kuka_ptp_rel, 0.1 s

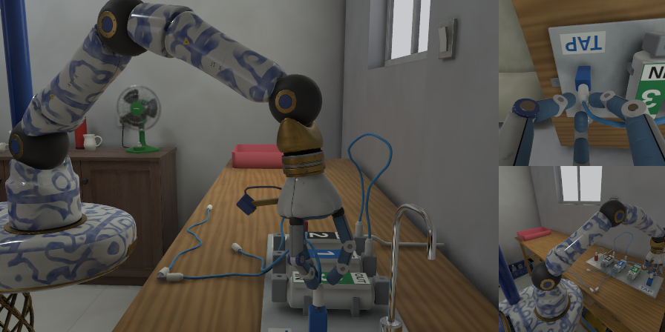R joints 27 45 2 73 -3 52 -80, 606 -267 117, 14 -8 -99, 56 83 1, 20, tips 0 -17 146, 15 10 146, -16 8 146. Torso joints 513. Base. Camera 548 -875 384, -7 98 -17, 100 7 -1

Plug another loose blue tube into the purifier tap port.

PTP_REL {A1 0.00, A2 -0.05, A3 0.00, A4 0.07, A5 0.00, A6 -0.03, A7 0.00}
GRIP(26.3)
SET_index({index_x 1.1, index_y -0.4, index_z 0.5})
